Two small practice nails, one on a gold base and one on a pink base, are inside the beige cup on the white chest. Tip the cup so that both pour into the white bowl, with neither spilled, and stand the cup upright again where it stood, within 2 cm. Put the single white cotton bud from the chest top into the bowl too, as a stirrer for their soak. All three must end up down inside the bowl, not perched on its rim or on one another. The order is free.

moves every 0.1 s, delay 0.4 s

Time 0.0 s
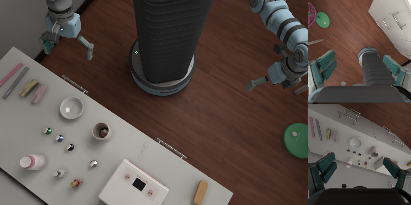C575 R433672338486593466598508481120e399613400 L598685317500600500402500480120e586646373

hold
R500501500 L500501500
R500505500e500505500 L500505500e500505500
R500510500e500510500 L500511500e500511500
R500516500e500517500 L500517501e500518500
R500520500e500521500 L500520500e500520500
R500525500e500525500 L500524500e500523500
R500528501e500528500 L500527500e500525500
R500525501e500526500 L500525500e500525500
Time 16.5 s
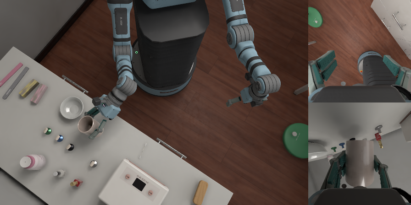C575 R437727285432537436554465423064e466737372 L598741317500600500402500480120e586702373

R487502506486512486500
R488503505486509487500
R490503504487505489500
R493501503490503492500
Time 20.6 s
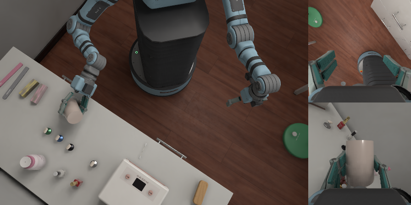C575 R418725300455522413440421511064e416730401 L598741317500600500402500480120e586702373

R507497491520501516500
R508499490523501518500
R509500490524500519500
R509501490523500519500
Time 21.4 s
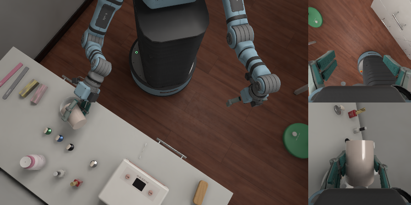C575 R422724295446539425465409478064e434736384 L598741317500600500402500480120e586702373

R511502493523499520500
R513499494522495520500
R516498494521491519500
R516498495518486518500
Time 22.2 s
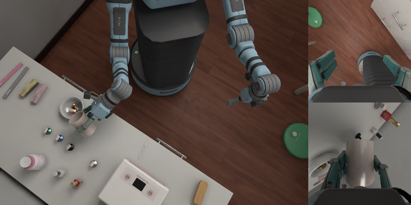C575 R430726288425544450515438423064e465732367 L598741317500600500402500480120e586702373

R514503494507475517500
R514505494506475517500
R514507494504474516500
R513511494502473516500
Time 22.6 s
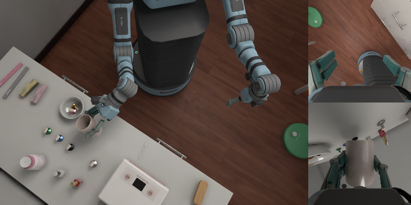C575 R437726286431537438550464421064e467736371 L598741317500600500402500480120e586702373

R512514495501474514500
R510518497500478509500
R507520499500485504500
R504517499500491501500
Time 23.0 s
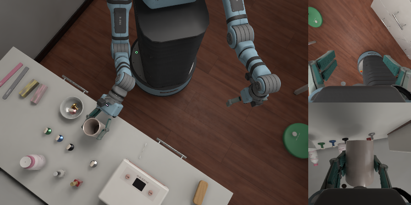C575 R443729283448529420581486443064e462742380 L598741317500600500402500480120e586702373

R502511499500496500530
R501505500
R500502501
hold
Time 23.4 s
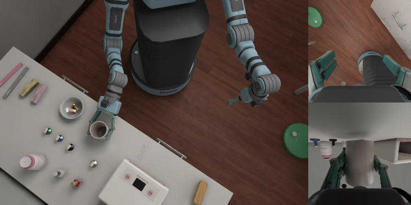C575 R447735281470524408595499469064e452746388 L597741317500600500402500480120e586702373

hold
hold
hold
R503497509
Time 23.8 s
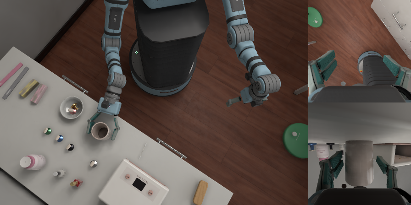C575 R448739281473524407596500472094e451746390 L598741317500600500402500480120e586702373

R506495519501500498500
R509491528502502489500
R511487530502505480500
R511487524502507473500
R511489516502509470497
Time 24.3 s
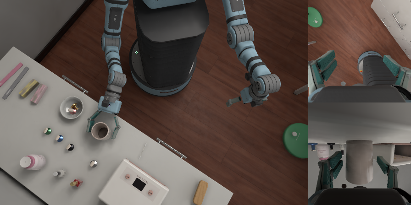C575 R448738283473524407596499472094e451746390 L598741317500600500402500480120e586702373

R511491510502512468500
R512491507503513468489
R512492504503514469500
R513493501504515468486
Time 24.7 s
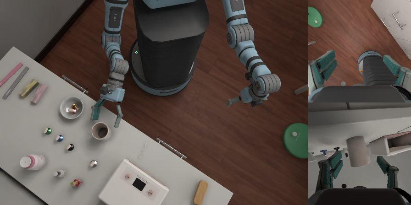C575 R453733294475534409590472465094e450748394 L598741317500600500402500480120e586702373

R513494498505516469500
R515494495505517470479
R515495492506518471500
R516497490506519471477
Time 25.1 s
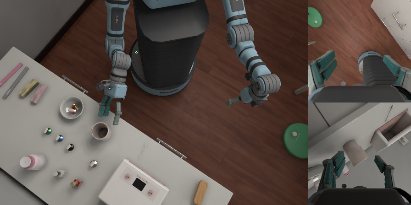C575 R457730297477547415561439449081e455746387 L598741317500600500402500480120e586702373

R516498489506519473500
R517499487506520474481
R517500485506522475500
R518501483506523476489
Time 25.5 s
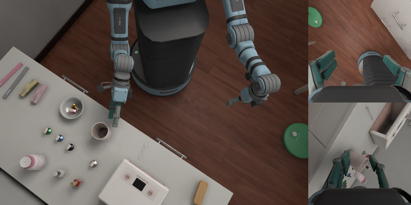C575 R463728294480563425516426434052e463739375 L598741317500600500402500480120e586702373

R518502482506524477500
R518502481505525477500
R517504481504526479500
R517505480503527479500
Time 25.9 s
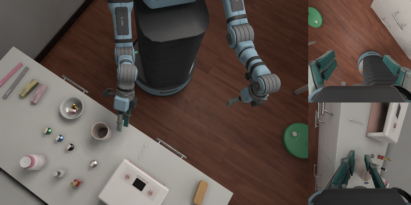C575 R470728288485576436469435430025e470730366 L598741317500600500402500480120e586702373

R516506480502527480500
R515507480502528481500
R514508481501529482500
R512508483499529483500
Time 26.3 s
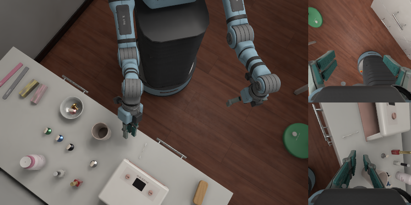C575 R478730280488585448428456445020e476719358 L598741317500600500402500480120e586702373

R510509484497529484500
R508510485496527485500
R505510488496521489500
R502508492497513493500
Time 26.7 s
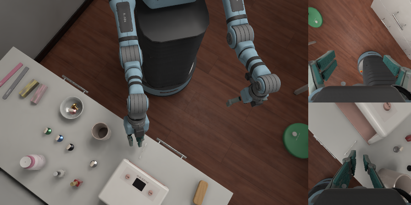C575 R484733272491589456404480480020e479707353 L598741317500600500402500480120e586702373

R501505495498507496500
hold
hold
hold
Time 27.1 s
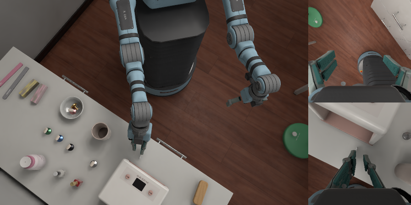C575 R486737267491590456401497515020e481699350 L598741317500600500402500480120e586702373

hold
hold
hold
R500500500
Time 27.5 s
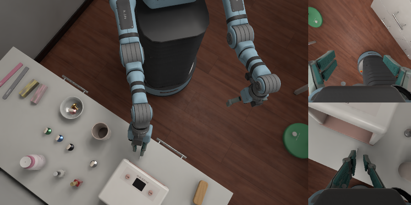C575 R487738266491589456402500519020e481698350 L598741317500600500402500480120e586702373

hold
R500500500
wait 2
R500502500
R502504500
R503505500
R503503500500501500500
R502500500
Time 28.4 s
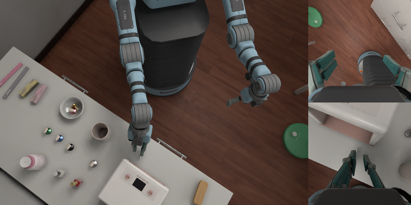C575 R487738266492589455402500518020e481698350 L598741317500600500402500480120e586702373

hold
R500500500
hold
R500501501
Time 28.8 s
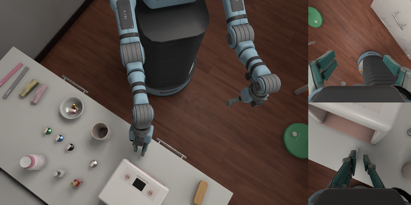C575 R488740266491589456402500519020e481698350 L598741317500600500402500480120e586702373

hold
R501500502
R502500504
R502500505
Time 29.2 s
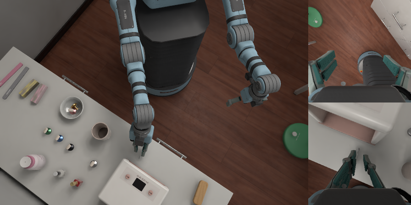C575 R488740266491589456402500519020e482697350 L598741317500600500402500480120e586702373

R502501506
R503500506
R503501507
R503501506
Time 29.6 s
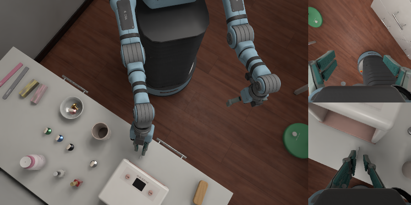C575 R488740267491589455402500519020e482699351 L598741317500600500402500480120e586702373

R502501506
R502500504
R501500503
hold
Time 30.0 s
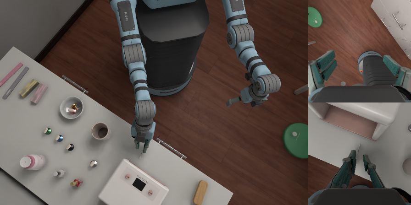C575 R489740270491589455402500519020e482704352 L598741317500600500402500480120e586702373

hold
R500500500
hold
hold
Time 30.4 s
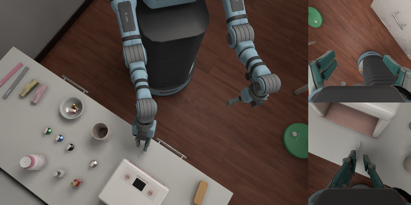C575 R490741271491589455402500519020e483707353 L598741317500600500402500480120e586702373

R502493502501502498500
R503488504503504495500
R506490507505506492500
R507497509507508490500
R508502510508509489500
R508503510508510489500
R506505508506507491500
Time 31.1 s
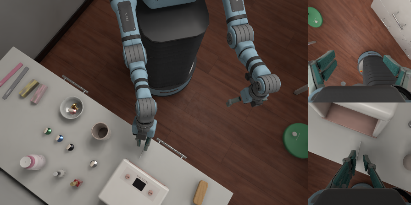C575 R491738272493590457402503522020e483705353 L598741317500600500402500480120e586702373

R504507506504505494500
hold
hold
hold
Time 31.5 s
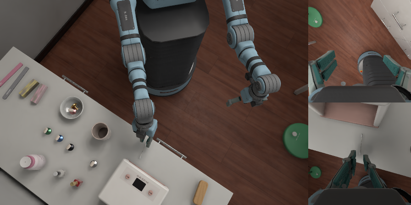C575 R494738276502594467407514535020e482702351 L598741317500600500402500480120e586702373

R496500494499498501500
R491499488497496504500
R489498484495493507500
R489498484493491510500
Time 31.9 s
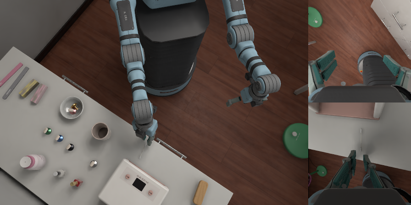C575 R495740277505595470410517540020e481702351 L598741317500600500402500480120e586702373

R490499485492490512500
R491501486491491512500
R494504489493493509500
R495505492495495506500
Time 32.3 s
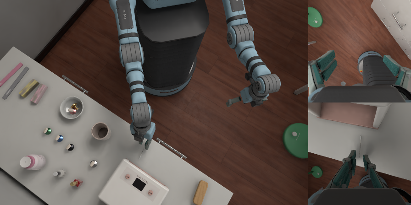C575 R492740272501594466406513532020e481698350 L598741317500600500402500480120e586702373

hold
R499501498
hold
hold
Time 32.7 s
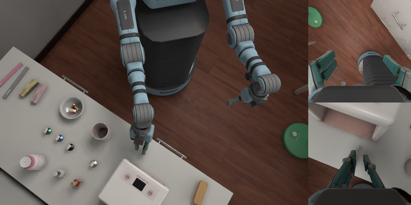C575 R488741268493590457402502521020e481699350 L598741317500600500402500480120e586702373

hold
hold
R500501500500500501500
R500502500
R500502500
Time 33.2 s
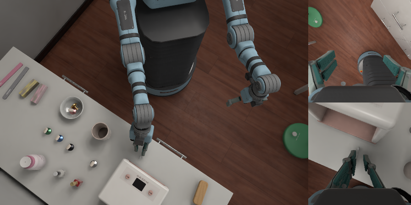C575 R488742267492589456402501519020e481700351 L598741317500600500402500480120e586702373

R500502500
R500503500
R500503500
R500500500
hold
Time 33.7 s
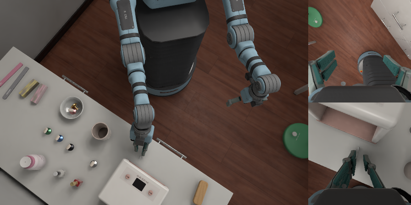C575 R488742267491589456402500519020e482699351 L598741317500600500402500480120e586702373

hold
hold
hold
hold
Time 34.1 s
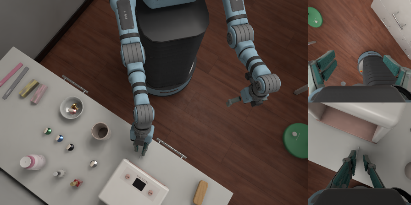C575 R488743267491589456402500519020e482699351 L598741317500600500402500480120e586702373

hold
R500501501
hold
R501502502
R502501504
R502501506
R502501506
R503502507
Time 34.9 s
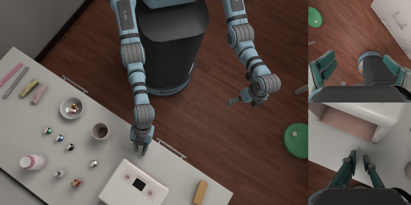C575 R488743267491589455402500519020e482700351 L598741317500600500402500480120e586702373

R504502507
R504501507
R503502506
R502502505
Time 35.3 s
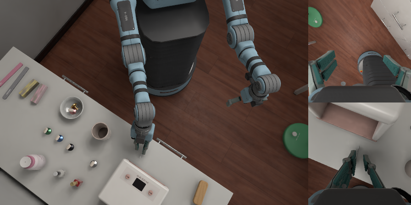C575 R489743269491589455402500519020e482704352 L598741317500600500402500480120e586702373

hold
hold
hold
R501501502
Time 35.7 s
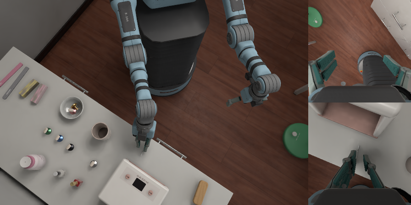C575 R490743271491589455402500519020e483708354 L598741317500600500402500480120e586702373

R501501503
R501502504
R501501504
R501499503
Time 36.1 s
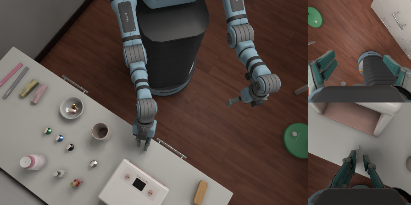C575 R490743272491589455402500519020e483708354 L598741317500600500402500480120e586702373

R501497502501500499500
R502496502503502496500
R504496504505505493500
R505498505507508491500
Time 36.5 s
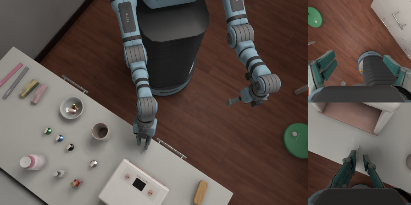C575 R491743273491589455402500519020e483710355 L598741317500600500402500480120e586702373

R506501506509509489500
R506501506509508489500
R506500505508507490500
R504499504506506492500
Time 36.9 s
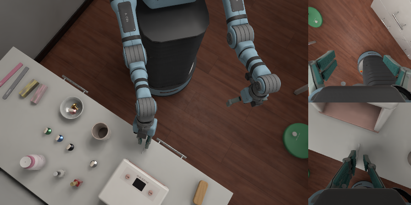C575 R492742274495592460403505524020e483708354 L598741317500600500402500480120e586702373

R502499503504504495500
R501500502502502497500
hold
hold
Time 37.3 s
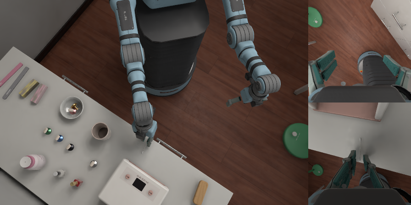C575 R494742276504596471408515536020e481701351 L598741317500600500402500480120e586702373

hold
R500500500
R500502499500499500500
R500504499
R500504499499499501500
R500505500
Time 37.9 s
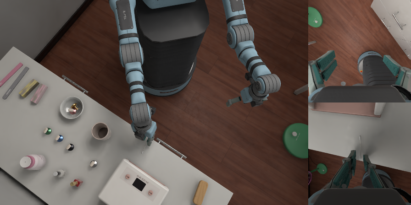C575 R495742277507596474410518539020e480699350 L598741317500600500402500480120e586702373

R500505500
R500505500
R500500500
hold
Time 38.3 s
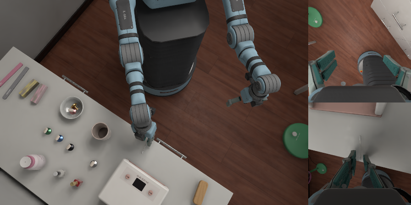C575 R495744277507596474409517538020e480699350 L598741317500600500402500480120e586702373

hold
hold
hold
hold
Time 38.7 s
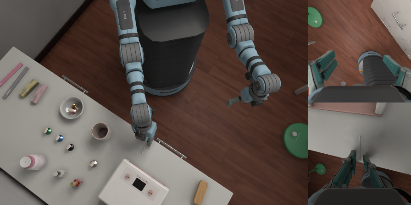C575 R495745277507596473409517538020e480699350 L598741317500600500402500480120e586702373

hold
R500502500
R500504500500500499480
hold
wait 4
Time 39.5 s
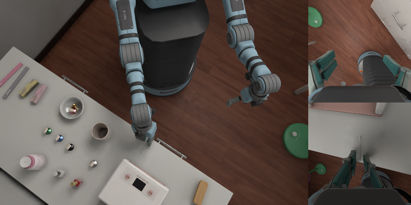C575 R495745277507596473409517538020e480700350 L598741317500600500402500480120e586702373

R500501500
R500497500
R500492500
R500483500497500500500
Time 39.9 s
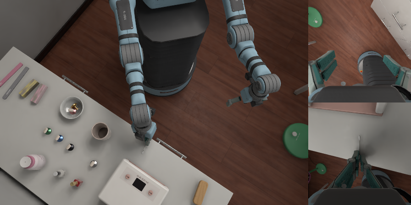C575 R495745277507596473409518538003e480700350 L598741317500600500402500480120e586702373

R500479500495500500500
R500485501
hold
R500499500
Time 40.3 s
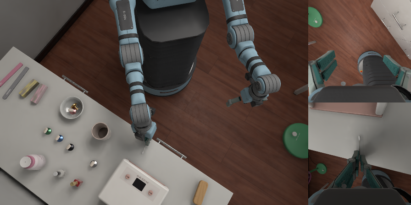C575 R495743276508596473409518538003e480699350 L598741317500600500402500480120e586702373

hold
R499499500499500499500
R492495503499500497500
R482490507500500493500
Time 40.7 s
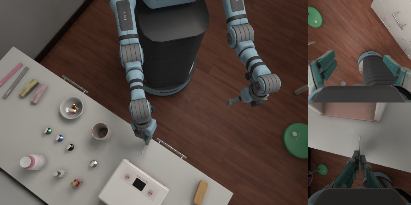C575 R495738277508595469409519537003e480702351 L598741317500600500402500480120e586702373

R469483513499500490500
R459479518497501488500
R454476522496501487500
R452473524496501487500
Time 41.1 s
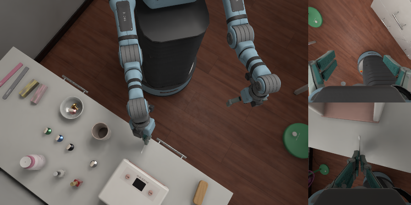C575 R493737277510594468410523537003e479703351 L598741317500600500402500480120e586702373

R452476526497501489500
R451480527499501491500
R449486528502503494500
R447491528504505495500
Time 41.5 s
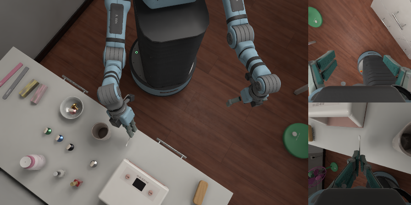C575 R477727285525589461416540536003e462712354 L598741317500600500402500480120e586702373

R447498528506506496500
R446504528508506496500
R447509526510506497500
R447512527510507498500
